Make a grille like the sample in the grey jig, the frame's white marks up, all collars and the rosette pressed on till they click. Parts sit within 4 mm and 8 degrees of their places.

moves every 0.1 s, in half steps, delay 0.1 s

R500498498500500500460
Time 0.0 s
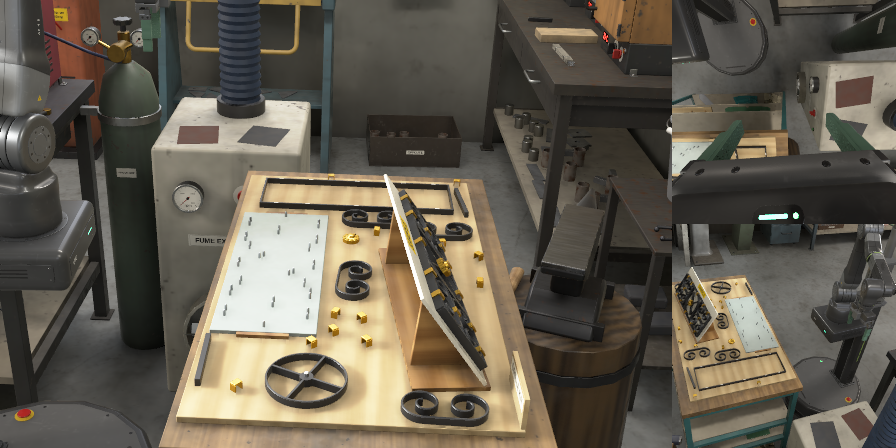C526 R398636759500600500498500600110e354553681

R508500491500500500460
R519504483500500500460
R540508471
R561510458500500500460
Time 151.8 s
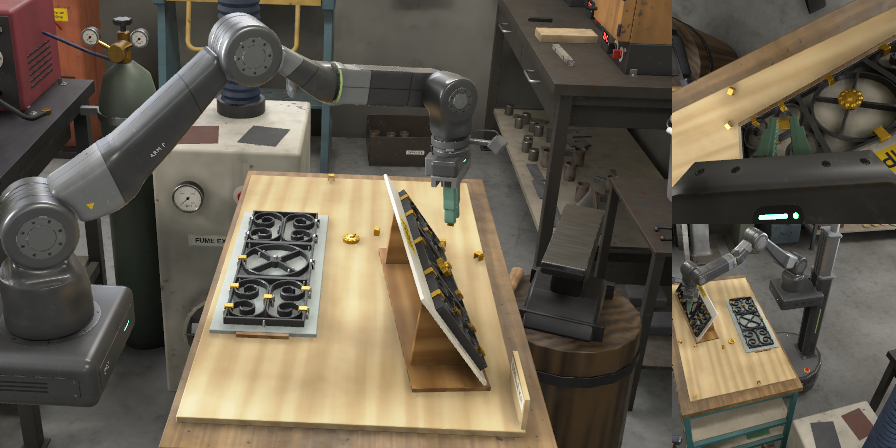C526 R553671620509600496455500411015e462591603

R431430508500536500500
R431442508500536502500
R431456508500536502500
R432466506500536500500
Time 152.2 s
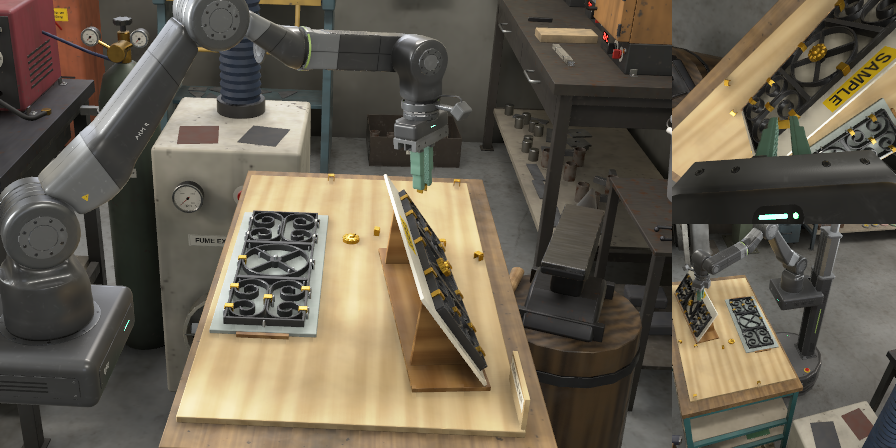C526 R538659622507600493432500427015e449578602

R431478508500536500500
R431492508502536500500
R431518508502536500500
R432542506500536502500
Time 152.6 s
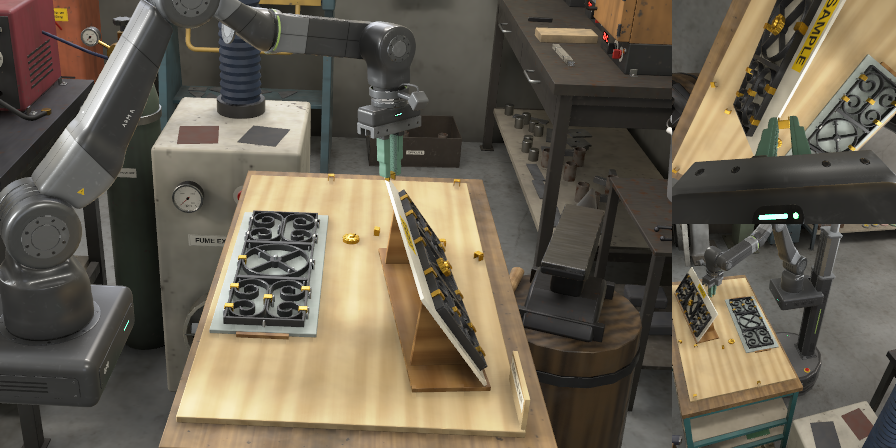C526 R525659624506600493416501446015e438570601

R431562508500536502500
R431574508500536500500
R432580506500536500500
R433582508500536500500
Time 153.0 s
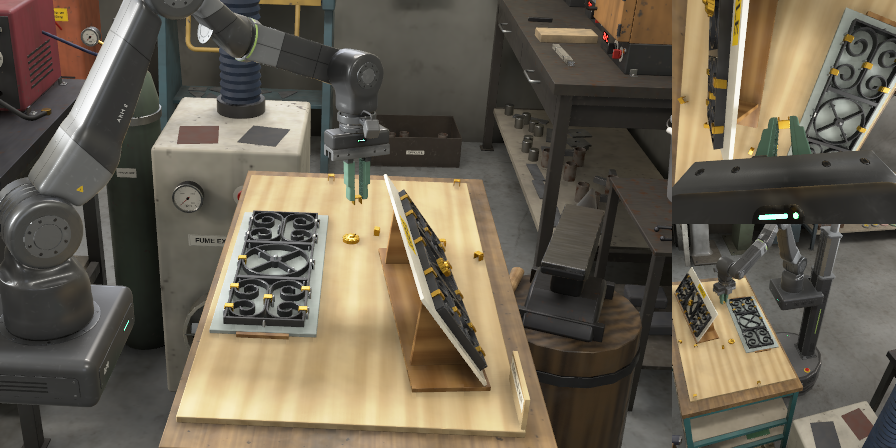C526 R510675626503600491404500471015e435569603

R433582508500534500500
R434580506500534500500
R442572506500530500500
R452564505500524500500
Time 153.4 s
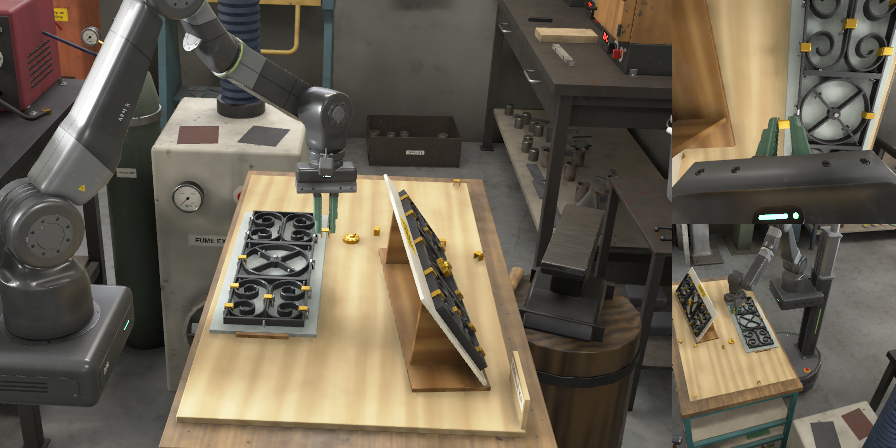C526 R495695628500599490400500498015e435571608

R467548502500516500500
R484530499502508500500
R494514499
hold
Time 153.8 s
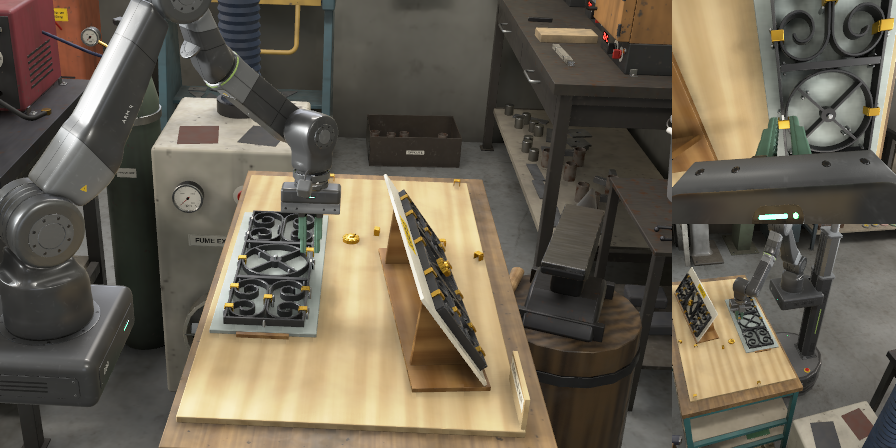C526 R492701629500600490400500504015e436573611

R498500498
hold
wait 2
R496504497
R496510497
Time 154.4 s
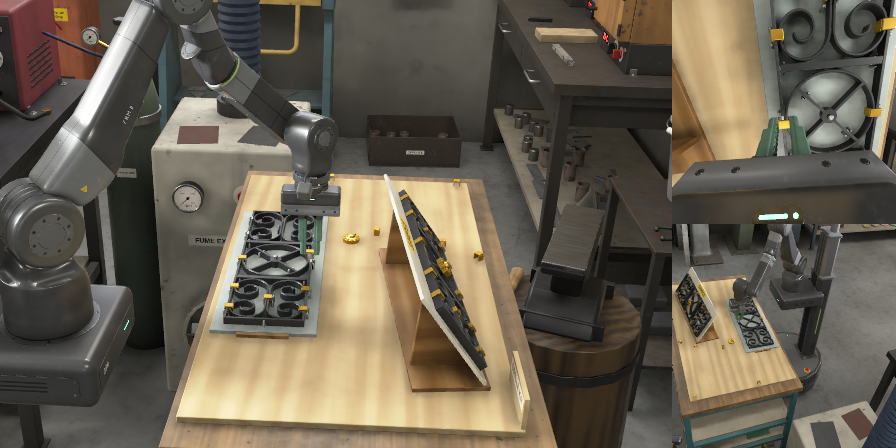C526 R492702629500600490400500504015e437574611

R498512498
R498512498
R498512498
R496512497
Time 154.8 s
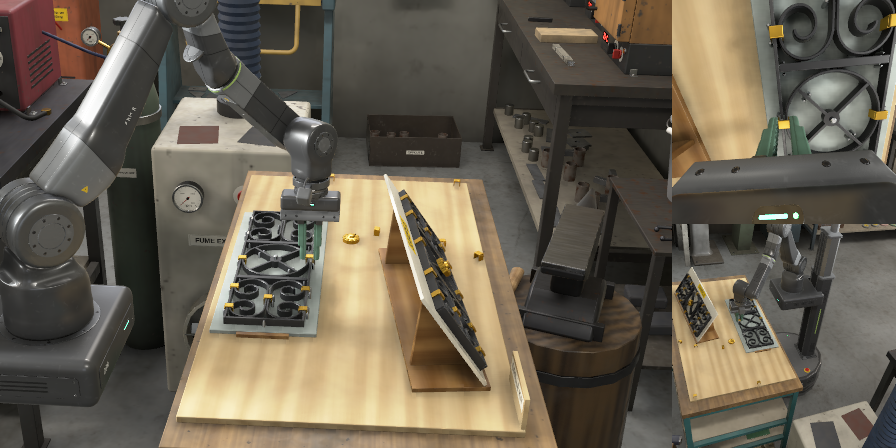C526 R492705629500600491400500504015e438575612

R498506498500502500500
R498500498
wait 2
R498500498500500500510
R498498498500500500505
hold
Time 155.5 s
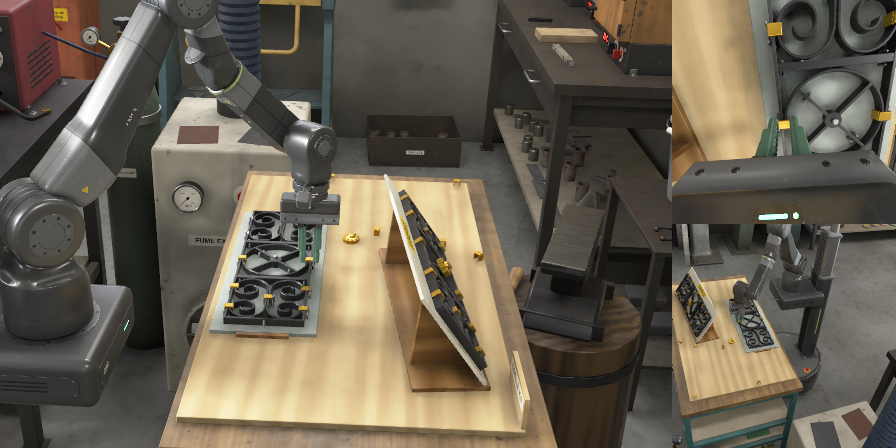C526 R492706629499600491400500505015e438575613

hold
hold
hold
hold
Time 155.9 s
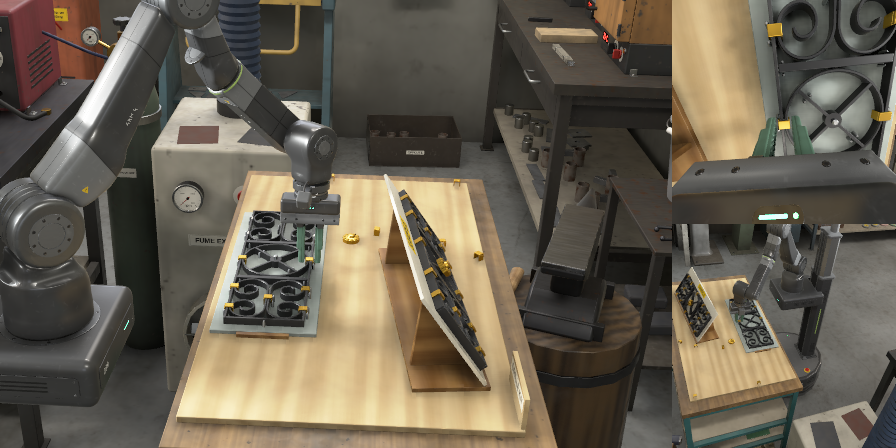C526 R492706629499600491400500505020e438575613

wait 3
R498490498
R498482498502500498500
R498484500511500498500
R500492500516500499500
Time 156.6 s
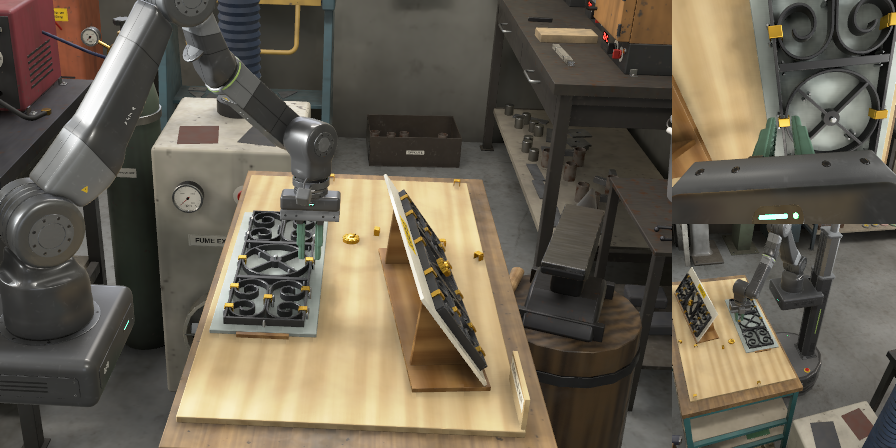C526 R492703629500600494400500505020e437574611

R513498498512500500500
R521502498
R516508499
R504512499
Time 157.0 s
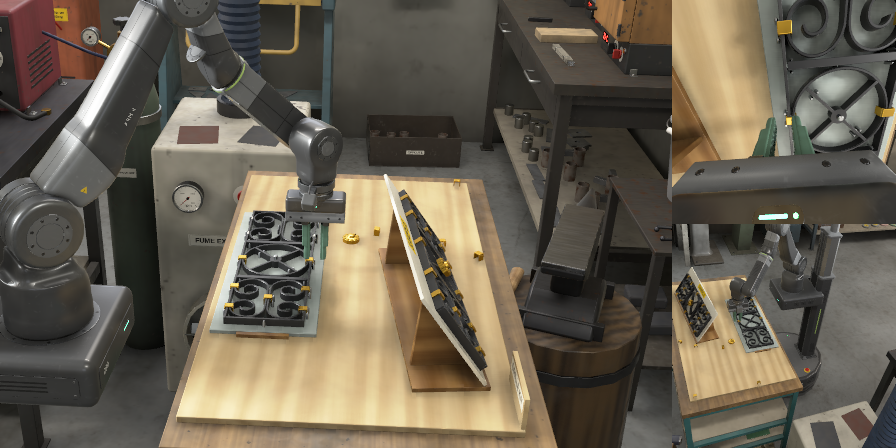C526 R496704629500600499400500505020e439575609

R498518498
R496526497
R496526497
hold
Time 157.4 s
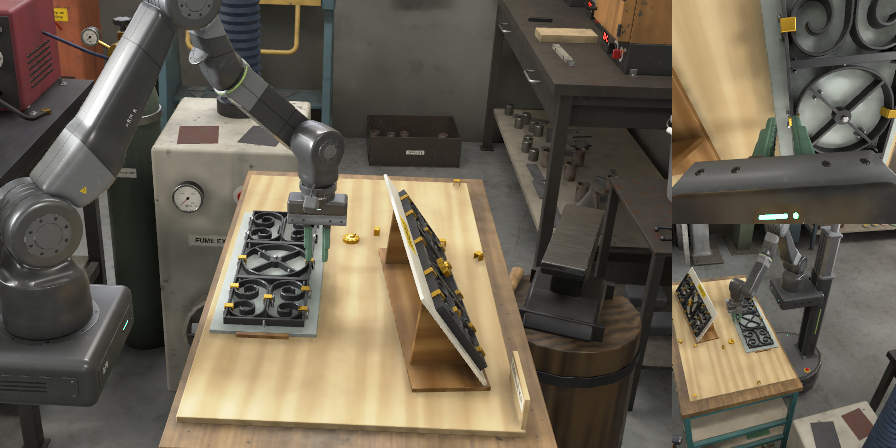C526 R496705629500600500400500504020e440575610

hold
R498510498
R498492498498502498500
R498462498498514498500
R498434500500526498504
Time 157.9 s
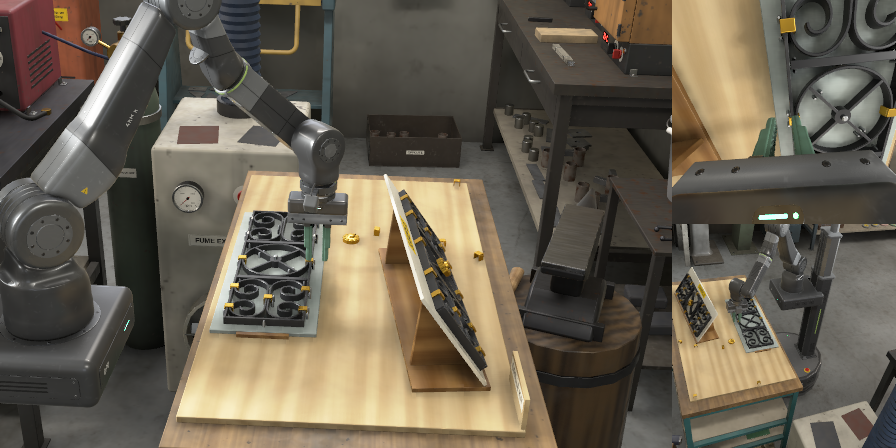C526 R496702629500600499400500509020e438573609

R500424502500534498500
R501426504500536500500
R507428507500536500500
R512430512500536500500
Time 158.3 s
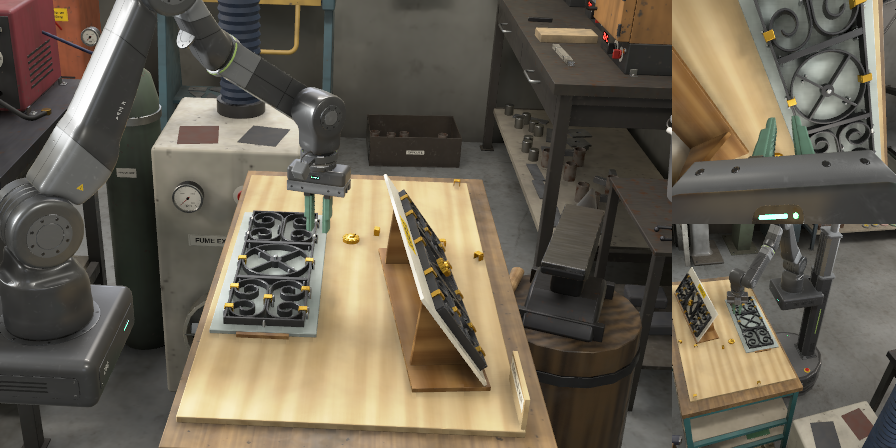C526 R497686630500600499406501535020e431567604

R516436523500534500500
R523444533500534500500
R533464543500536500500
R540482550502536500500
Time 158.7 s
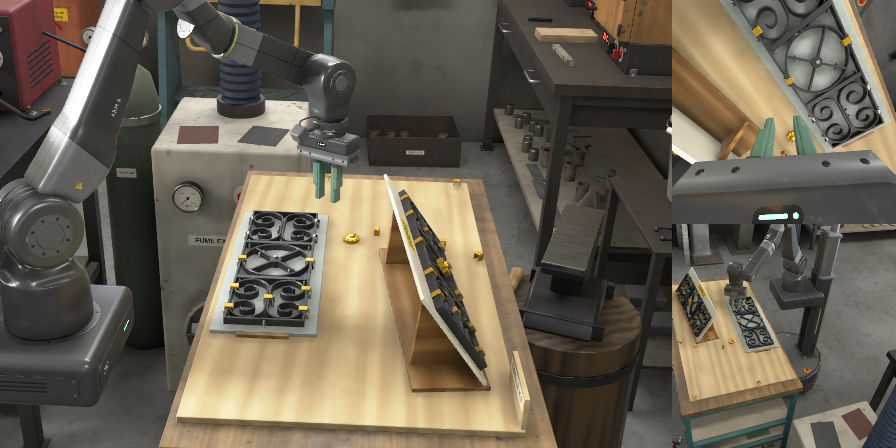C526 R502674638500600499419501559024e430567605

R543494555502536500500
R543498557500536500500
R541500556500534500500
R541500554500534500500
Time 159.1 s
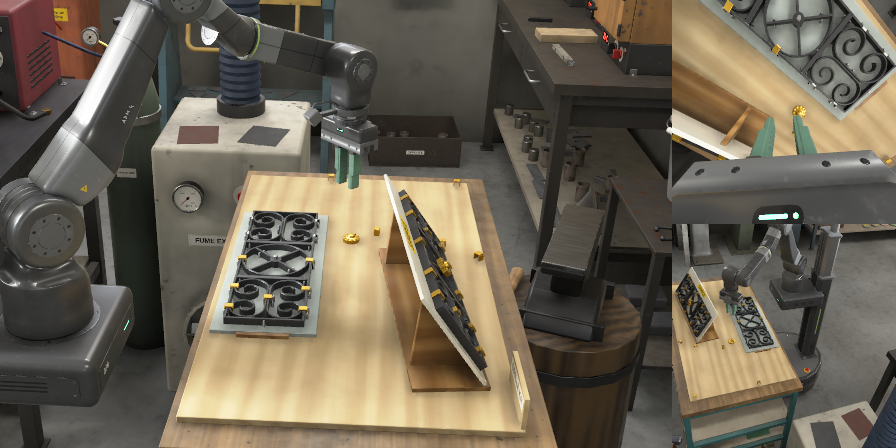C526 R512673650499600499438501579024e438575613

R543500555502536500500
R541504554502536498500
R538518550500536498500
R531536542500536500500
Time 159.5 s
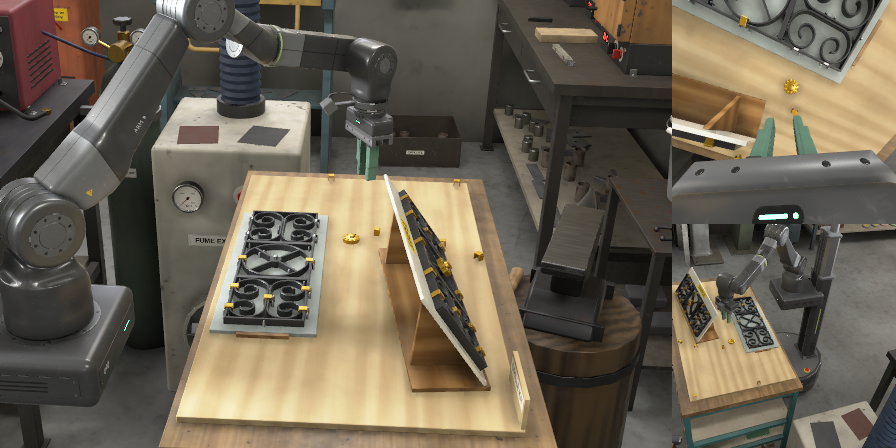C526 R522675662499600499463501593024e445585621

R524552533500534500500
R516562521502534498500
R508566514502536498500
R505568507500536498500
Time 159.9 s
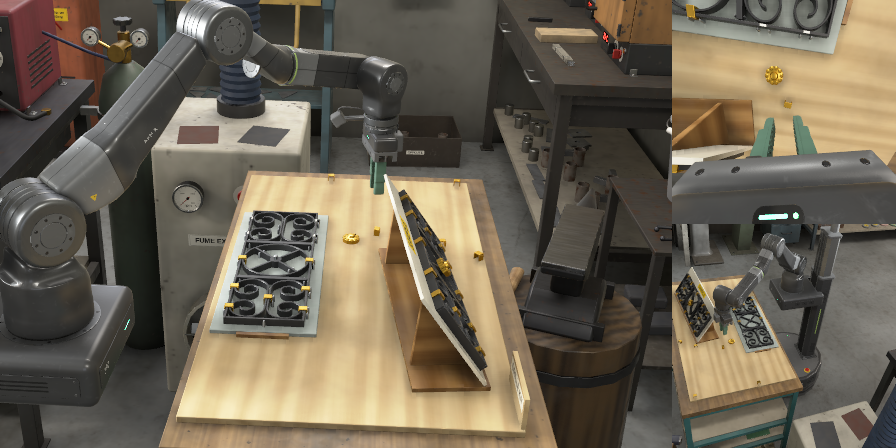C526 R526689668499600499489500599024e451595626

R503568505500534500500
R500564502500532500500
R500548500500524498500
R498530498502514498500
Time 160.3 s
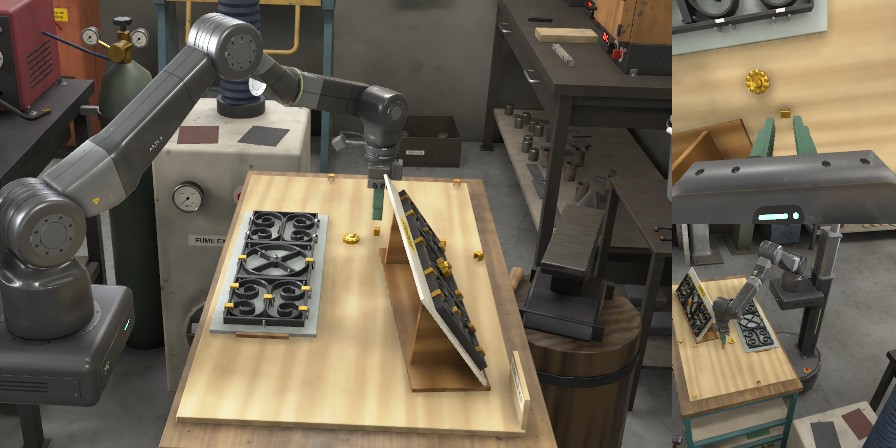C526 R527703669499600499513501599024e454602630

R498514498
R498504498500502500500
hold
R498498500
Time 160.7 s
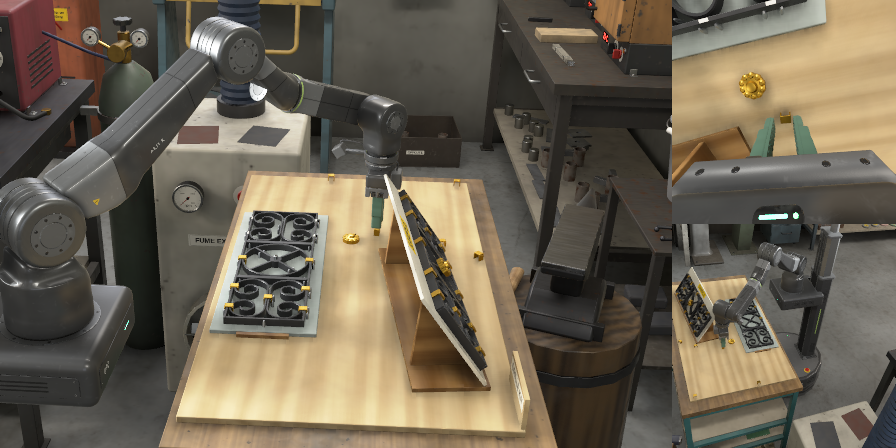C526 R527705669499600500516501599024e455603630

hold
hold
R498506500
R500514500500500498500
R500516500
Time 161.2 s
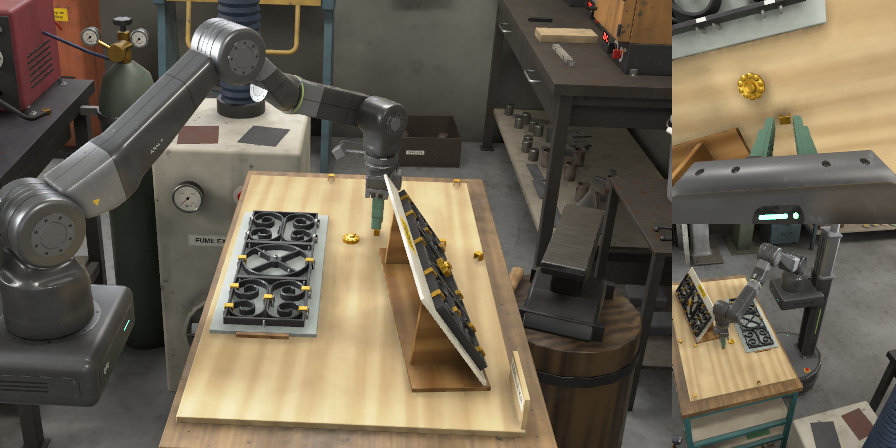C526 R527707669500600500515501599024e455604630

R498510500
R498504500
hold
R498498498502500498483
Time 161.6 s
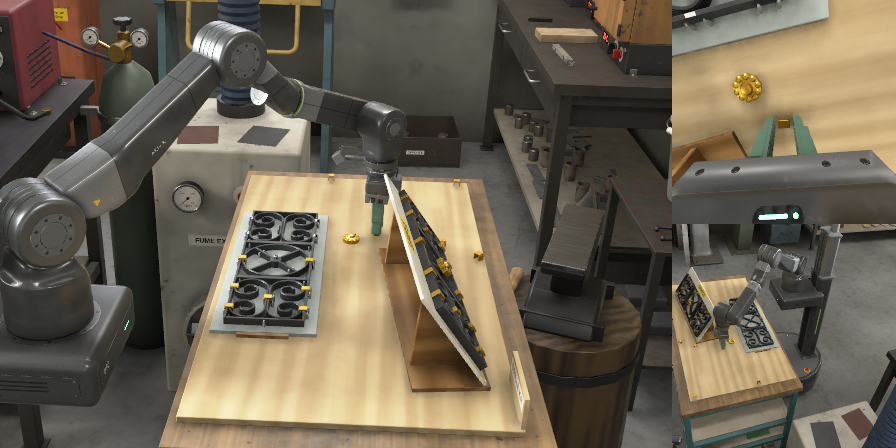C526 R527709670500600500515500599024e456605631

hold
R496496497500500500500
hold
hold
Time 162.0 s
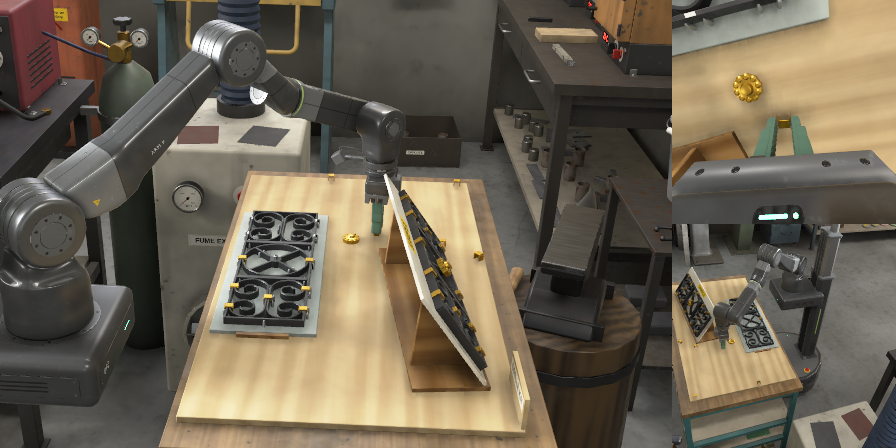C526 R527708669500600500515500599015e455604631

hold
R498498498
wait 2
R498482498
R498462498
R496436497
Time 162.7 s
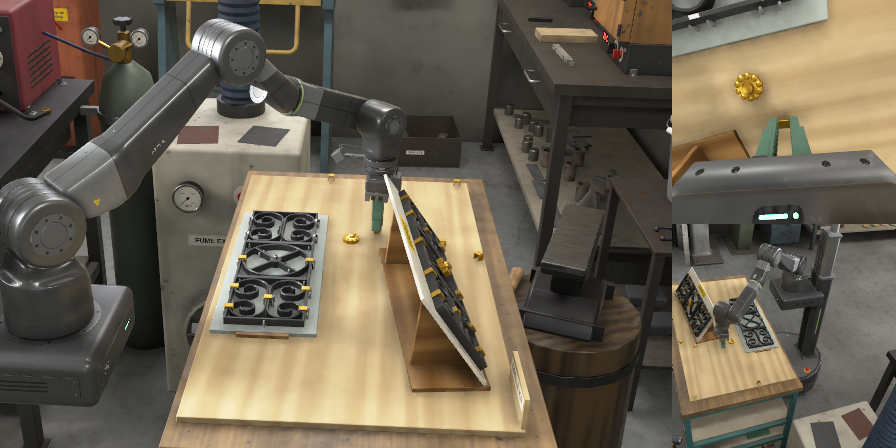C526 R527705669500600500515500599015e455603630

R492416497
R489402496
R481402492
R466422486
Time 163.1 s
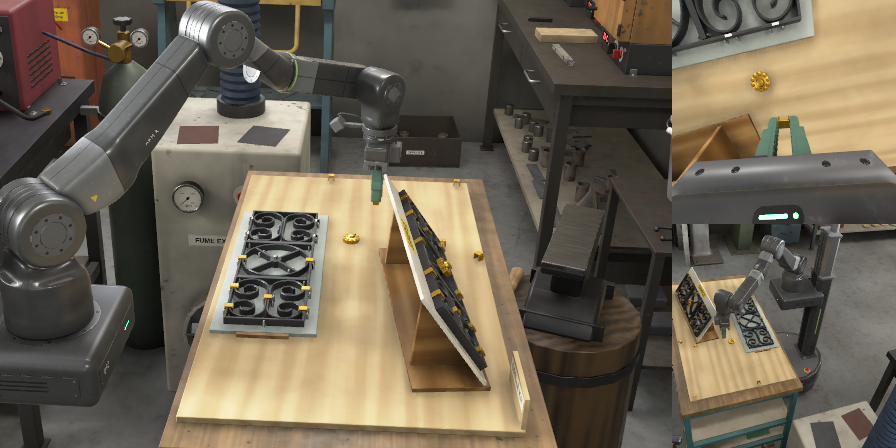C526 R525685669500600500515500599015e449593626

R453448479
R449478478
R453502479500502500500
R464512483500514500500
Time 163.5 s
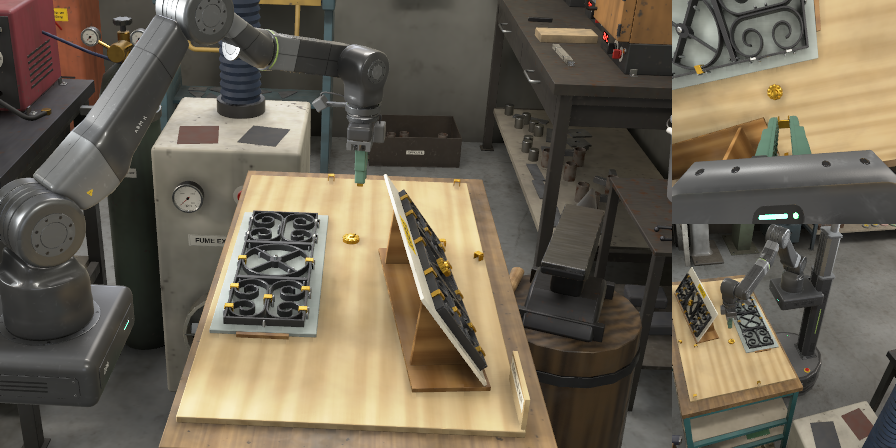C526 R515679665500600500516500599015e441583621

R476512489500528502500
R479512492500534502500
R479512492500536500500
R479512490500536500500
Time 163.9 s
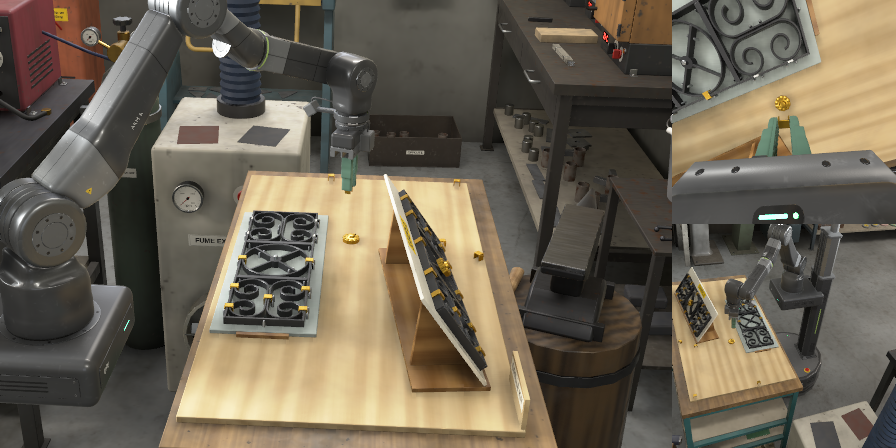C526 R510683663500600500539500592015e439581621

R481512490500536500500
R481514492500536500500
R479514490500536500500
R481514490500536500500
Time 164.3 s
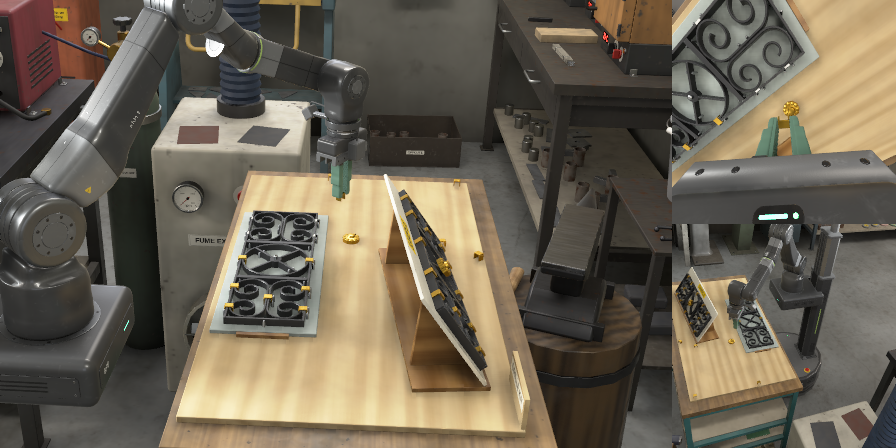C526 R506686661500600500566500575015e438579620

R481514490500536500500
R481516492500538500500
R481516492502538500500
R479514490502536500500
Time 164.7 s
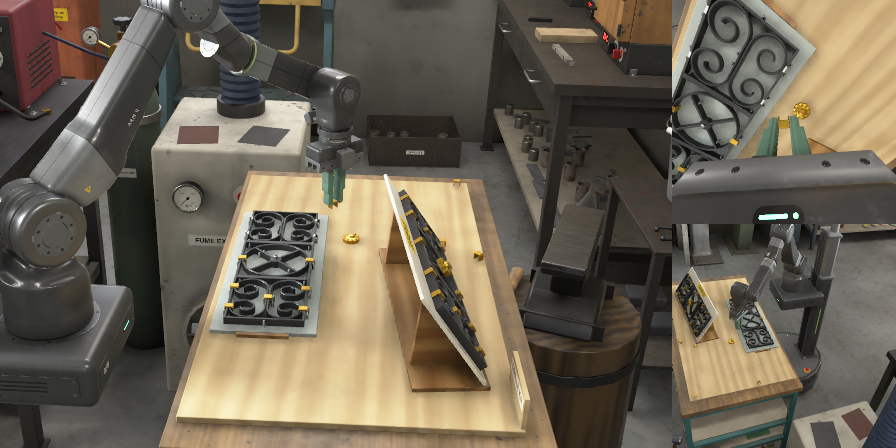C526 R502690660499600500583500556015e437579620

R479514490500536500500
R481516490500536500500
R481516492500536500500
R481516492500536500500
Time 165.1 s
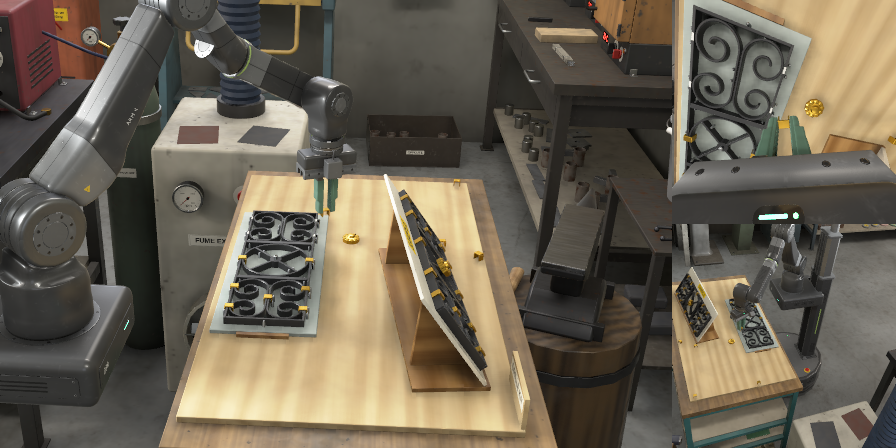C526 R498694658499600500595501531015e436578620

R479516490500536500500
R479518490500536500500
R481520492500534500500
R487520494500526500500
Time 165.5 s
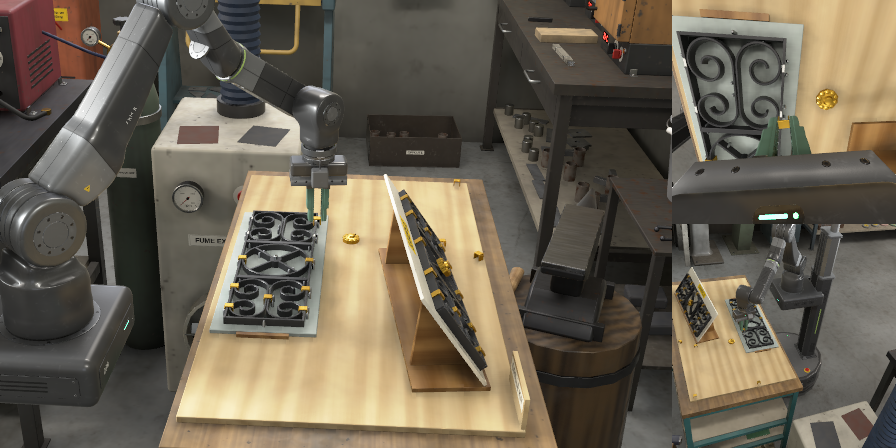C526 R494698657499600500600501504015e435578621

R491520494500518500500
R494512497
R496504497
hold
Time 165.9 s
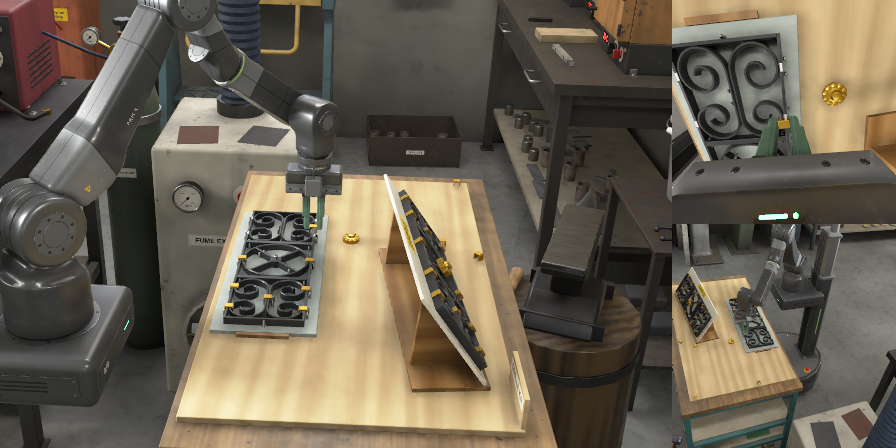C526 R493701656499600500600501496015e436579621

hold
hold
R498504500500500498500
R500510502
R500514502
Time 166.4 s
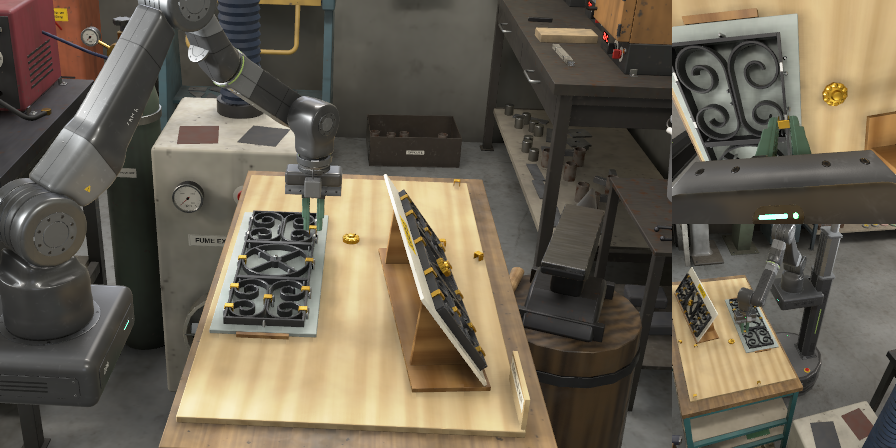C526 R493703656500600500600500496015e436579622

R498514500
R498512498
R498510498
R498504498
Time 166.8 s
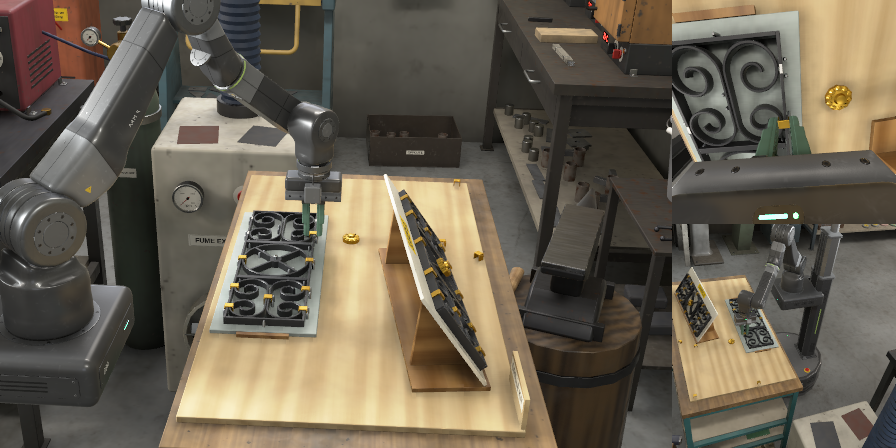C526 R494706656500600500600500496015e437581623

hold
hold
R498500500500500500510
R498500500500500500505
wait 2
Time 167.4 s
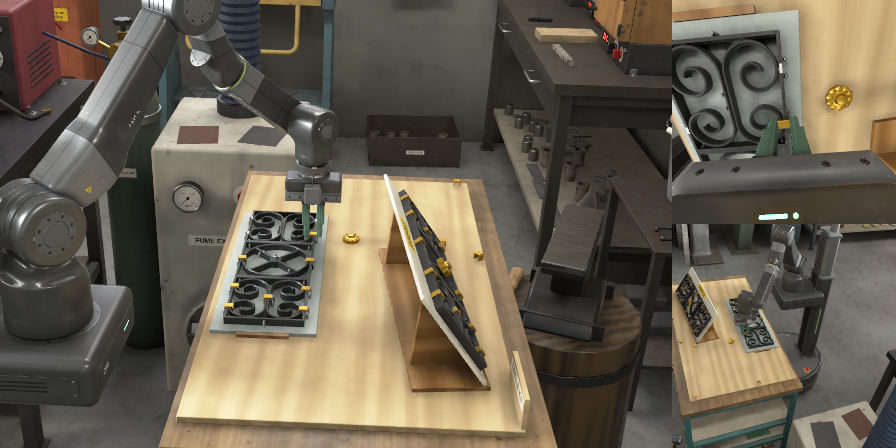C526 R494706657500600500600500496025e437581623

hold
hold
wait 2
R498490498
R501482496
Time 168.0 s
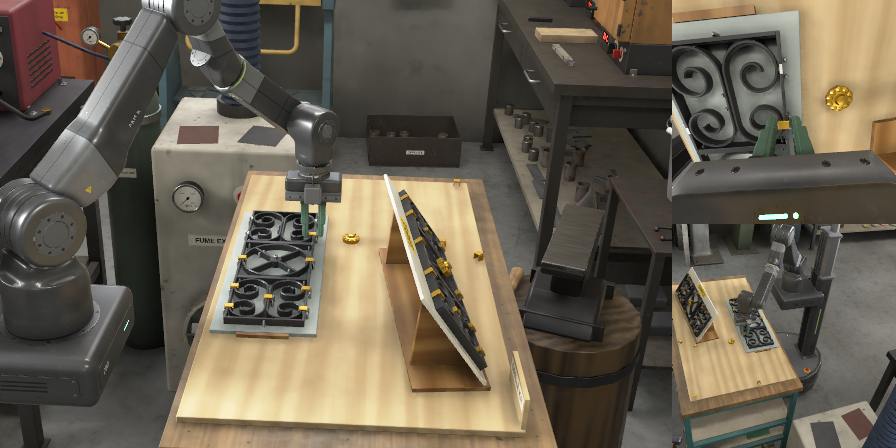C526 R493705657500600500600500496020e437581623

R511486496
R521496496
R516506499
R504512499
